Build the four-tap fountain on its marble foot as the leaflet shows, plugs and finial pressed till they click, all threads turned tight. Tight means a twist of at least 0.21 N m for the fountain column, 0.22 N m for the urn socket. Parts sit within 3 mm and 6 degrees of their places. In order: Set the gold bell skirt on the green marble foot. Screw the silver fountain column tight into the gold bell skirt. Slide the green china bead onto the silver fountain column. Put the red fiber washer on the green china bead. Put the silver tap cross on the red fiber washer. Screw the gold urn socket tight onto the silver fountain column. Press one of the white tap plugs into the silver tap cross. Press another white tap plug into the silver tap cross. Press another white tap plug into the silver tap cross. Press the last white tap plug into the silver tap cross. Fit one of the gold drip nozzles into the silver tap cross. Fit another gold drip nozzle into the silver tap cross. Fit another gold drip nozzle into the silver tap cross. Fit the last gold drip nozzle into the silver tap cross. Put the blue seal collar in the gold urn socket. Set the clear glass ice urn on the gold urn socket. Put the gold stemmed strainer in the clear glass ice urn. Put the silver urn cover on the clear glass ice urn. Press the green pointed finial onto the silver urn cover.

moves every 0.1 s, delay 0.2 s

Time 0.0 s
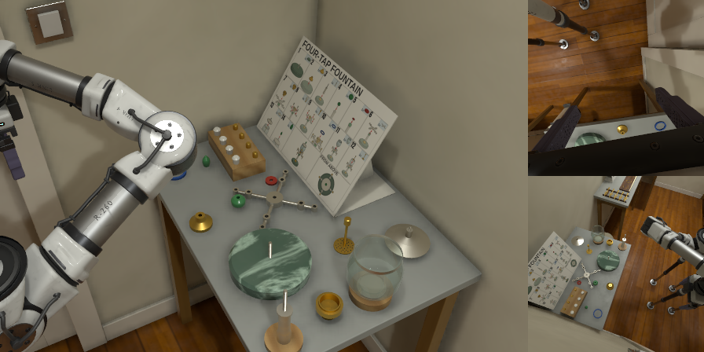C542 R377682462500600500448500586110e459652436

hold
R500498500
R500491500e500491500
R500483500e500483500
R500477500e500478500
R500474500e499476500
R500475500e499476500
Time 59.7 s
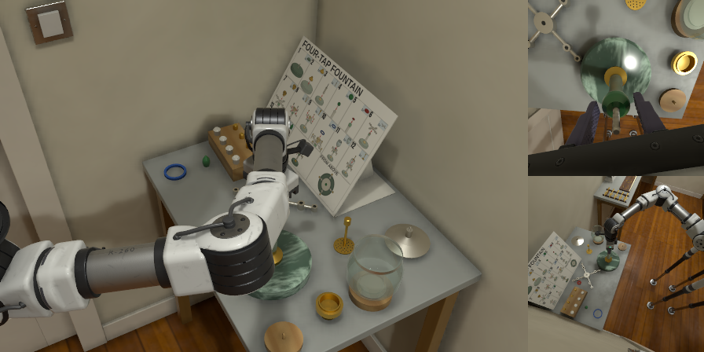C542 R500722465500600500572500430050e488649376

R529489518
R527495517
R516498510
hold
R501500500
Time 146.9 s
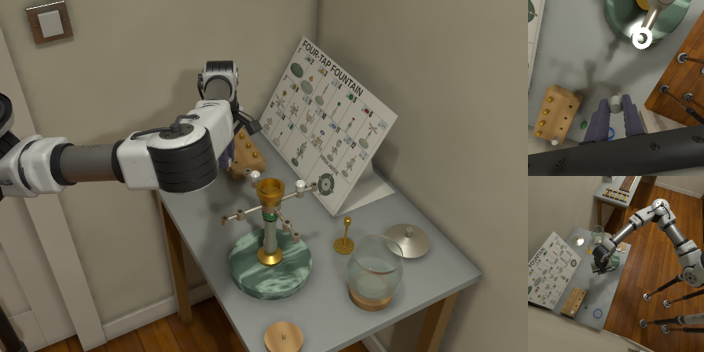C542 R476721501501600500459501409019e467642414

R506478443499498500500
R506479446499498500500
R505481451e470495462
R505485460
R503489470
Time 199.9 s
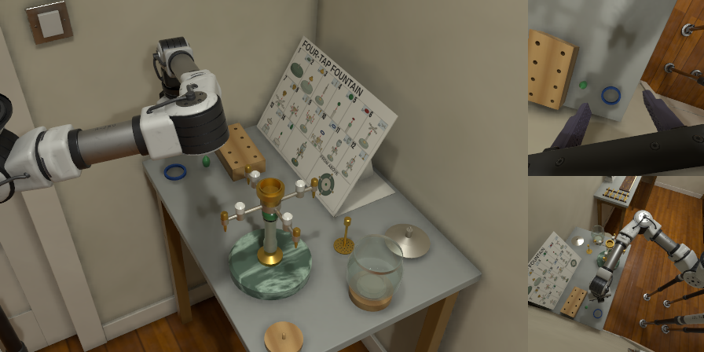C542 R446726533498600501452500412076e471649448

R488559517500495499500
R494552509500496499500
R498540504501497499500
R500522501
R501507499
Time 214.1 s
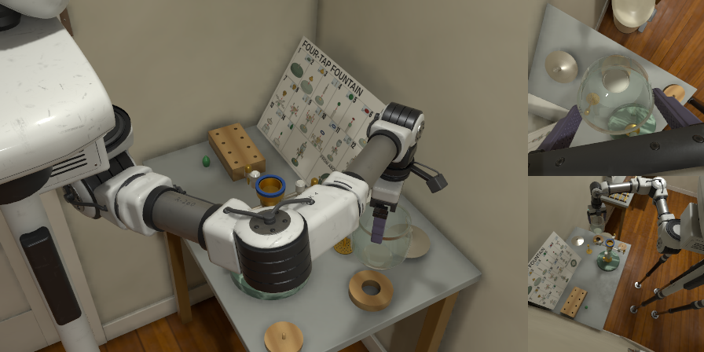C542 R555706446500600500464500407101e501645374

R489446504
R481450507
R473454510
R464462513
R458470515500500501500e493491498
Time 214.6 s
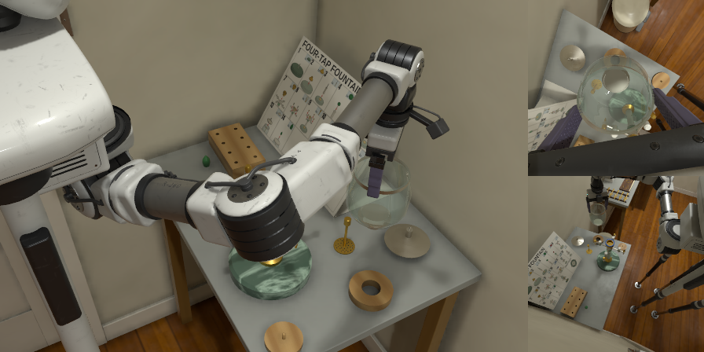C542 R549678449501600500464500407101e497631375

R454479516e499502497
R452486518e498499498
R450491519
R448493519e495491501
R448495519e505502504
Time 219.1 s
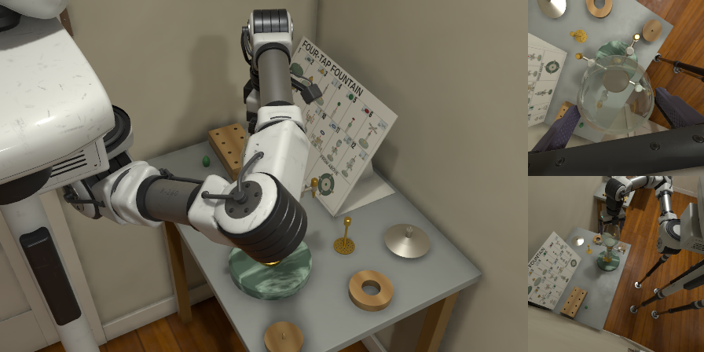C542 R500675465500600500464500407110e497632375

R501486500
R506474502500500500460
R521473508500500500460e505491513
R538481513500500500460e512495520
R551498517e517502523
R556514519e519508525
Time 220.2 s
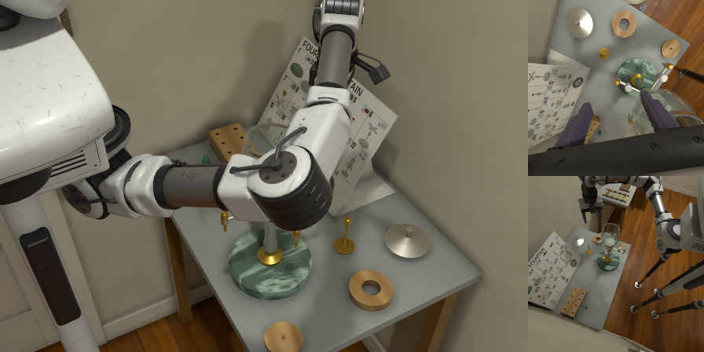C542 R532674476499600500463499407070e508634391

R518564506
R509566503
R504566501e505534499
R501566501e504537499
R500563501
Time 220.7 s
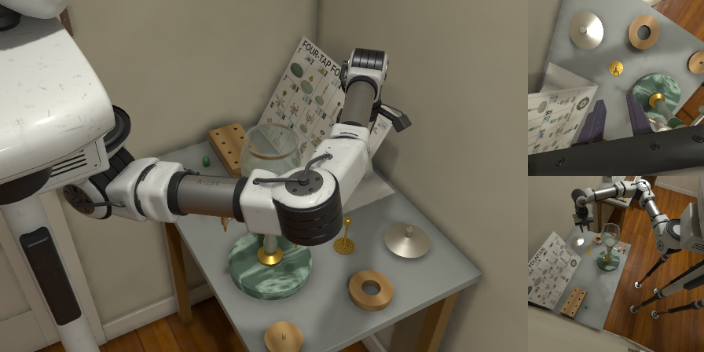C542 R545706480500600500463500407031e514649396

R499553500
R499540500
R500521500500500500500
R500507500
hold
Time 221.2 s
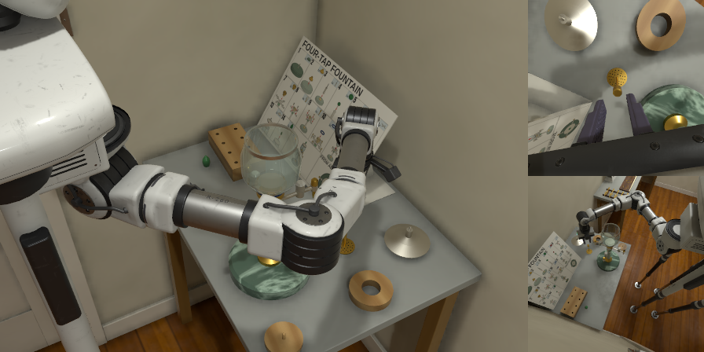C542 R545736480500600500463500407031e515665396

hold
R499509499
R499519498501500500500
R499522498
R499518499
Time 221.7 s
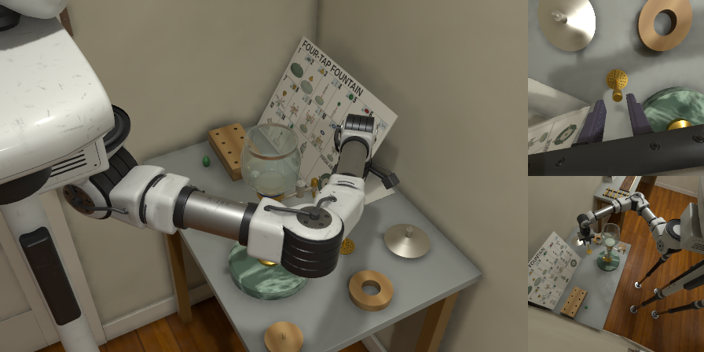C542 R545741480500600500463500407031e515666396

R500510500
R500503500
hold
hold
hold
R500500500500500500469
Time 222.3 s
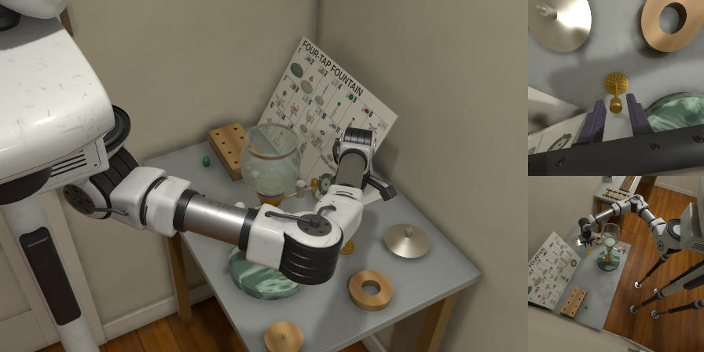C542 R545747480500600501463501407031e515670396

hold
hold
hold
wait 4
R500489500
R500476500
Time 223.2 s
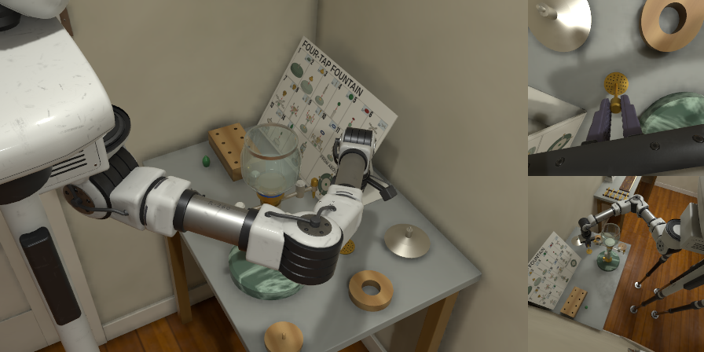C542 R545747480500600501463501407015e515670396

R500460500
R500449500
R500441500
R500436500
R500434500e497470500
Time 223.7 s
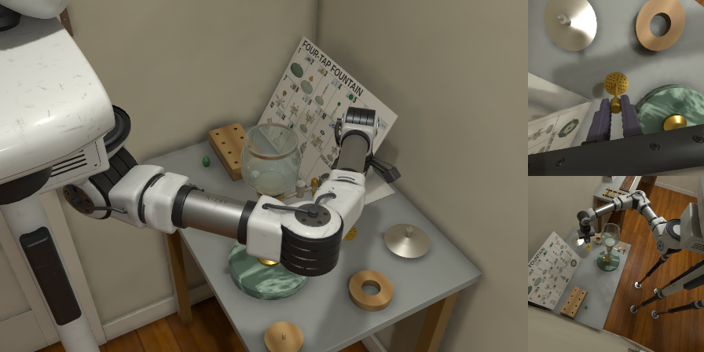C542 R545731480500600501463501407015e515662395

R500434500e497471503
R498435500
R495434499
R490435496
R484437494
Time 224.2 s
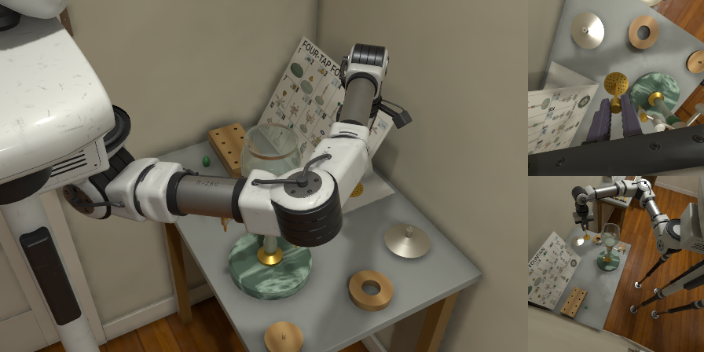C542 R544696480500600501463501407015e513645395

R476441492
R469444490
R462449487e484477489
R456454485
R452460483
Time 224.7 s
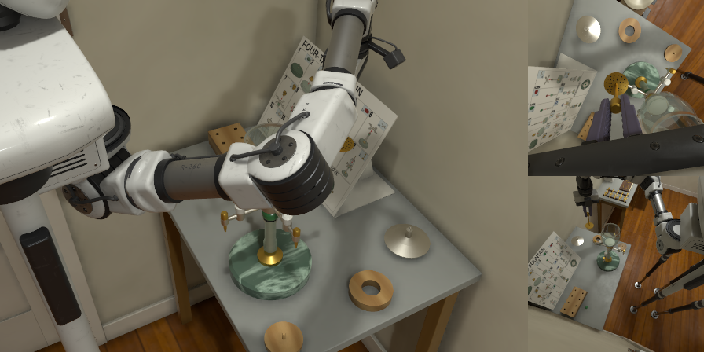C542 R534663476500600501463501407015e506628393

R449466482
R452479483
R459494486
R473514491
R486531495e502516488
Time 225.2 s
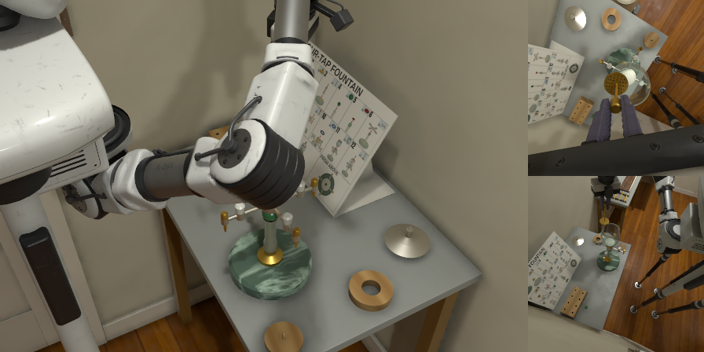C542 R508643467501600500463501407015e495618384

R495539498
R499540499
R500539500
R499539500
R500536500
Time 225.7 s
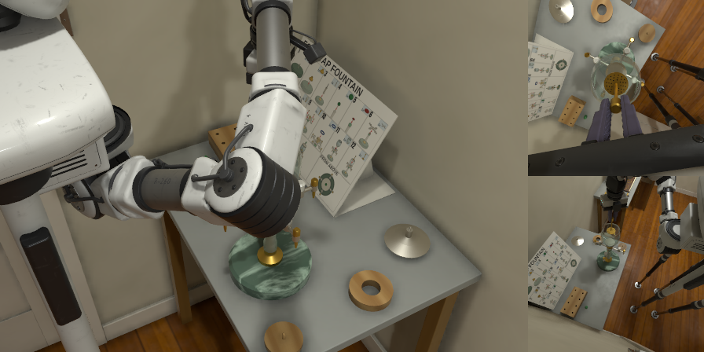C542 R501658464500600500463500407015e495624378

R500530500
R500518500
hold
hold
hold
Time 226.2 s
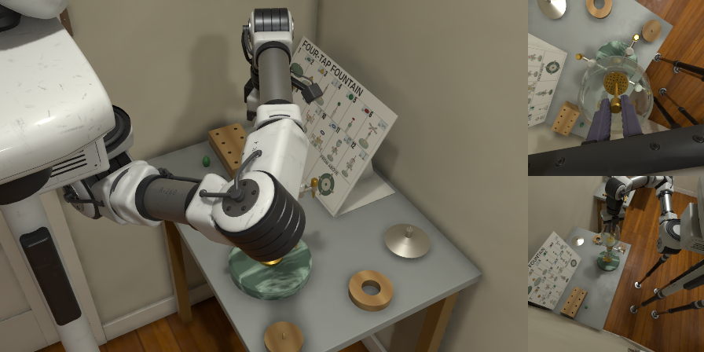C542 R500675464500600500463500407015e496631375

hold
R500507501
R500513501
R500512501
R501507500e503507500
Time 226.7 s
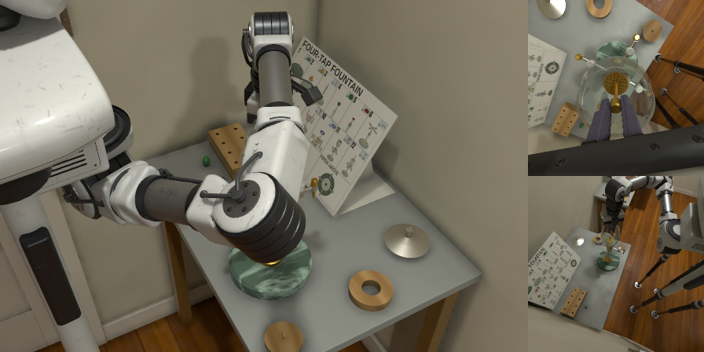C542 R500677464500600500463500407015e497631375

R500503500
hold
hold
R500501500499500500513
hold
hold
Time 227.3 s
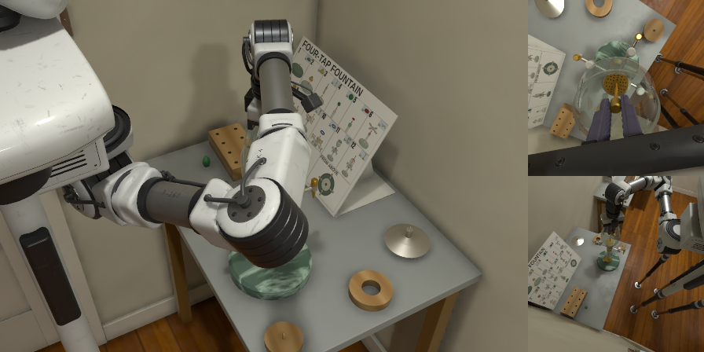C542 R500680465500600500463500407015e498634375

hold
hold
hold
R500493500
R500481500
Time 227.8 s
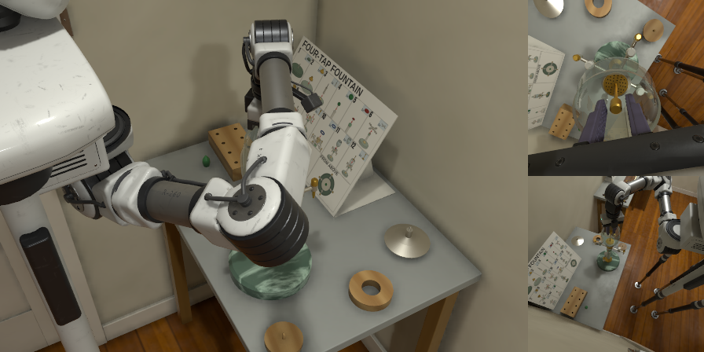C542 R500680465500600500463500407028e498634375

R501469500
R504460500
R513464503500500500503
R525480506
R536502508
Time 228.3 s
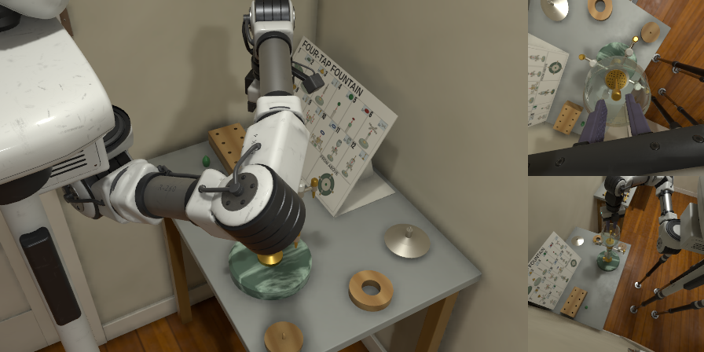C542 R501668465500600500463500407028e496628377

R544523509
R545537510e518522511
R544544509e518526510
R543546509e517526511
R542547509
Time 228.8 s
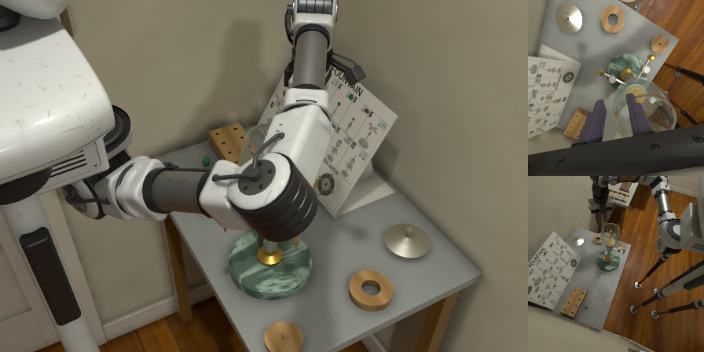C542 R520671469500600500463499407031e502631383

R542547509
R542547509
R542547509
R542547509
R542547509
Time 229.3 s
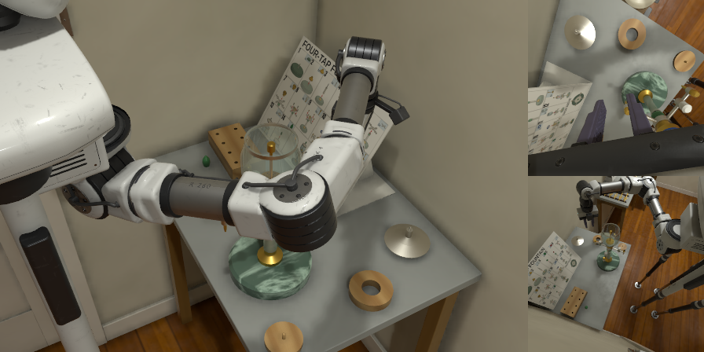C542 R543695474499600500463499407031e511644390

R542547509
R541547509
R541547509
R539548509
R535550508
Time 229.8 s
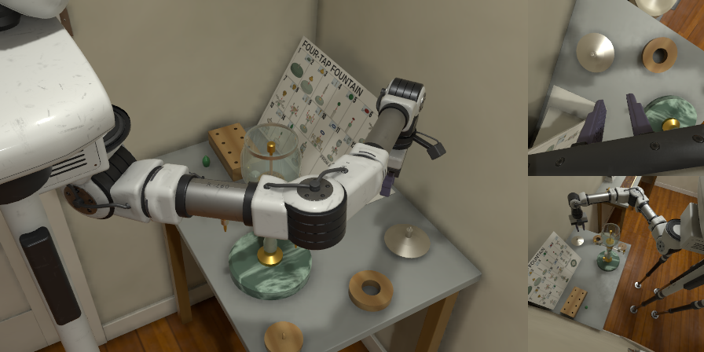C542 R566720479499600500463500407031e517658403

R528547506500499499500
R518540504
R509528502
R503513501
R500503500
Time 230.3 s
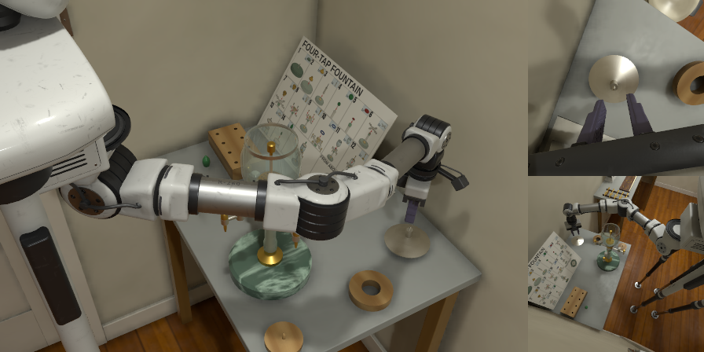C542 R582744483499600500464500407031e520671419

hold
hold
hold
R501513500
R501526500
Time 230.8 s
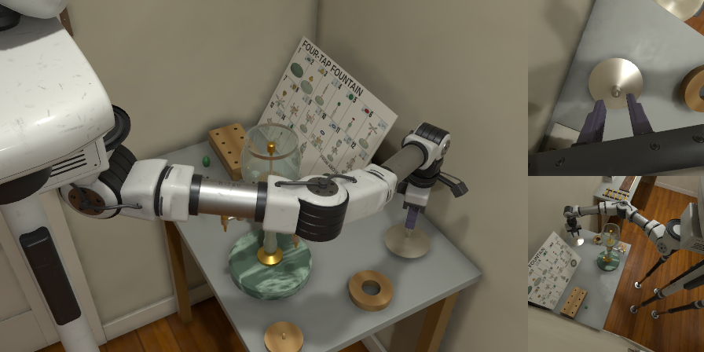C542 R583748483500600500464500407031e520673420

R500530500
R499525500
R499514500
R500504500500500499500
hold
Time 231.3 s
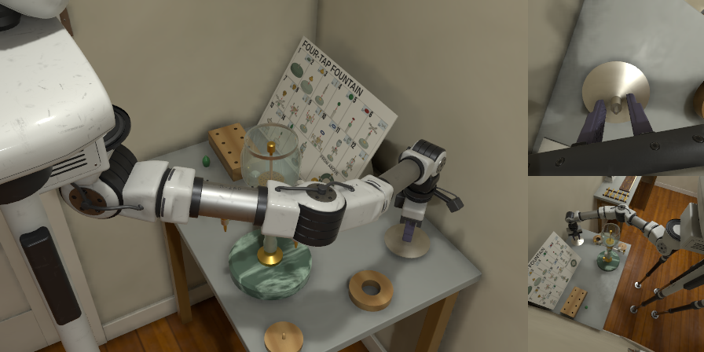C542 R583760483500600500464500407031e519679422

hold
R500500500500500500469
hold
hold
hold
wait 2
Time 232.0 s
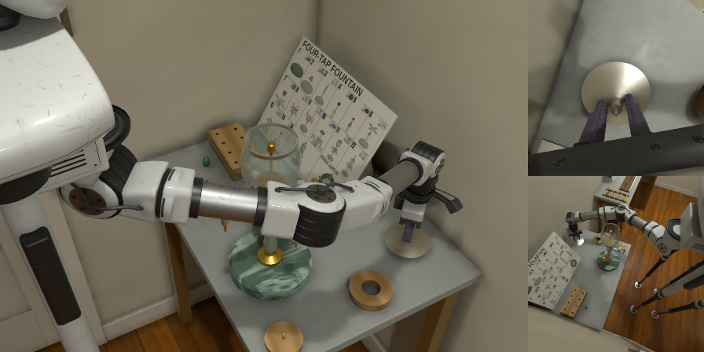C542 R583760483501600500464500407020e519679422

hold
hold
R500490500
R500477500
R501461500
R500449500
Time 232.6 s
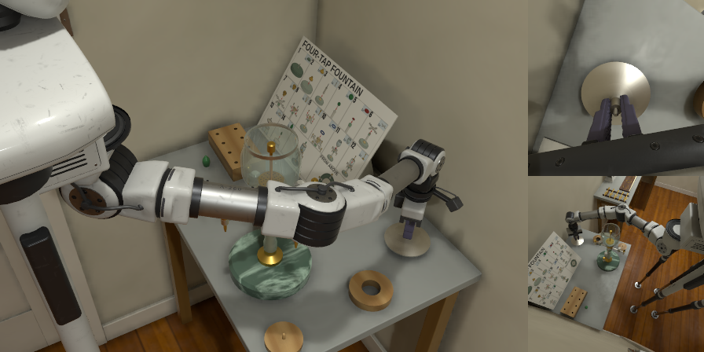C542 R583757483501600500464500407014e519679422

R500441501
R500437500e500472493
R500435500
R500435500
R498435500
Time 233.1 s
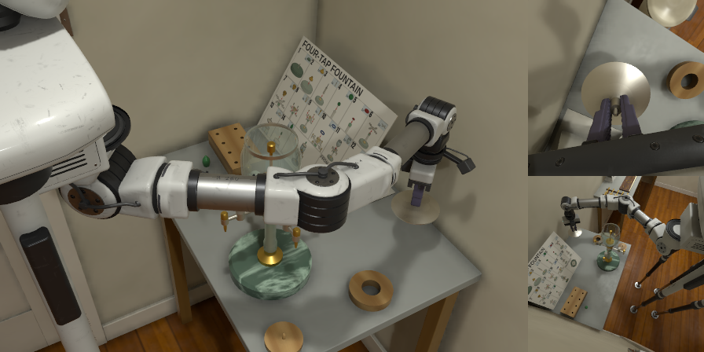C542 R583728483501600500464500407014e520665417

R494435500
R487437498
R479440497
R468445496
R459451495501501501500
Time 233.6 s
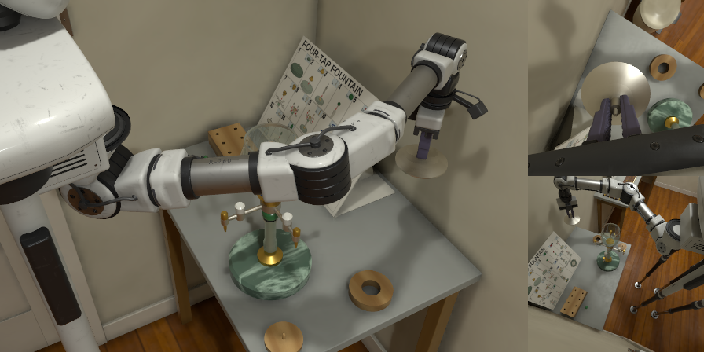C542 R579694482501600500464500407014e519648416

R452459493
R447466492500500501500
R442472492
R440476492
R439478492e485488475
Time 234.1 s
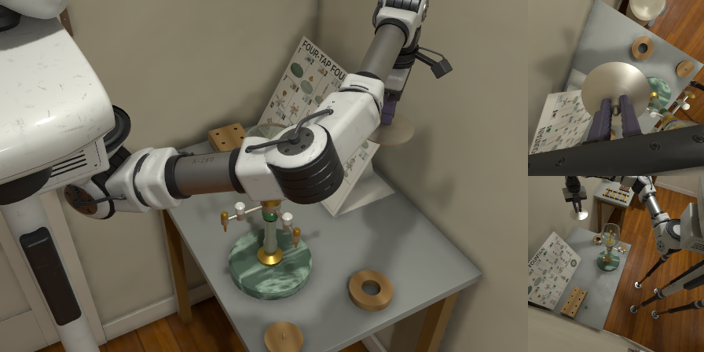C542 R554671479501600500463501407014e512634403

R439479492
R439479491
R439479491
R438481492
R438485492
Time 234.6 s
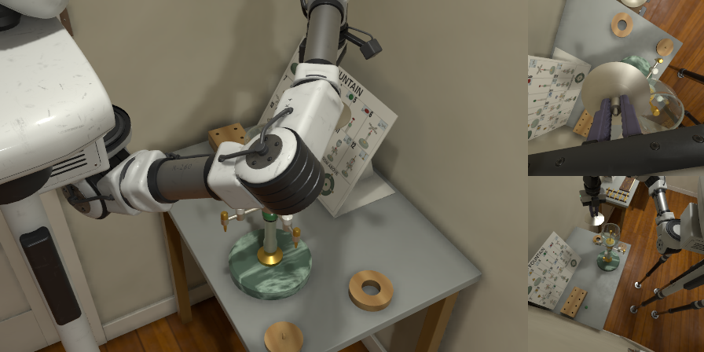C542 R522659474501600500463500407014e503626390

R442496492e488494488
R449507493
R465518496
R481523498
R493516499
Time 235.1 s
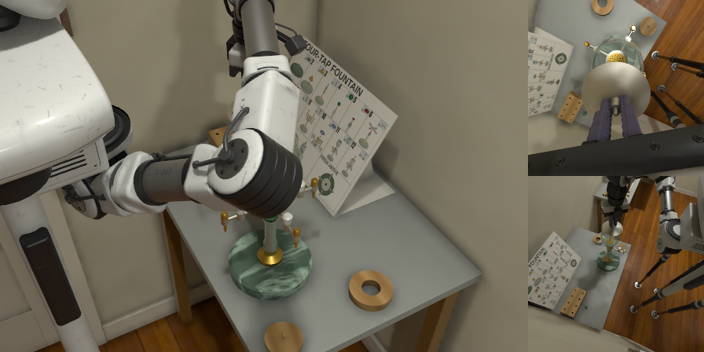C542 R492657469501600499463500407014e496620382

hold
R500500501
hold
R500500500
hold
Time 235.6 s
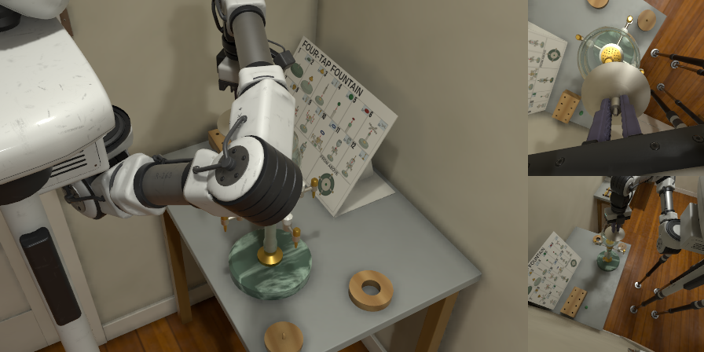C542 R489662469500600500463500407014e495621381

R504500498
R512500495
R519500492
R522501490
R521503491
R516506494
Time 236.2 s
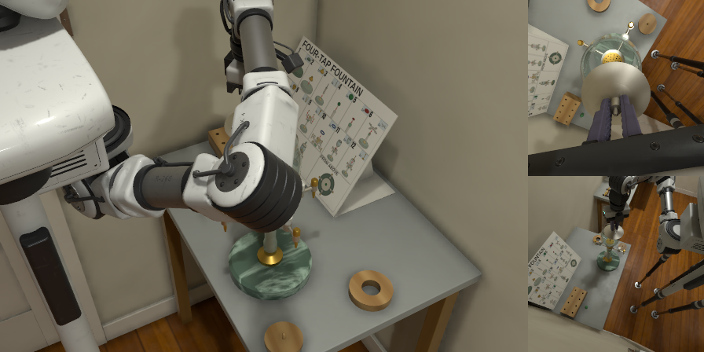C542 R493663467500600500463500407014e495623379

R510507496
R504507498
R500507500
R499507500
R500505500
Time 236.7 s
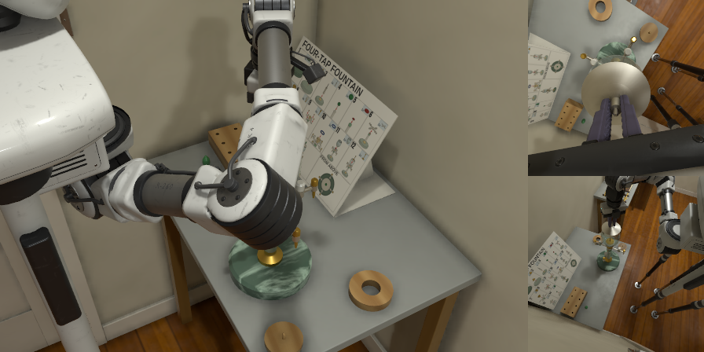C542 R501666464500600500463500407014e495627376

hold
hold
R496493502
R491486504
R484487506e501493506
